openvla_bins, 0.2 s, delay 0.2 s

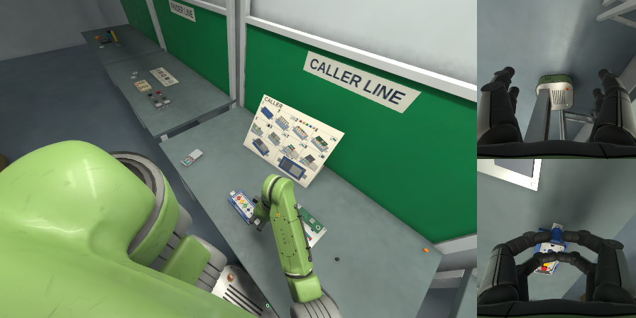R 86 232 685, -10 57 81, -54 65 -53, 12, tips 18 -13 131, 18 14 130, -18 6 130, -18 -6 131. L -492 201 671, 0 63 78, 61 -62 50, 126, tips 18 74 147, 18 -74 147, -18 -74 147, -18 74 147. Base. Camera 746, 0 -62 -78

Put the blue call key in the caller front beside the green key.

115 122 145 128 141 145 0 128 128 128 128 128 128 128 128 128 128 128 128 128 128 128 128 128 128 255 128 128 128 128 128 128 128 128 128 128 128 128 128 128 128
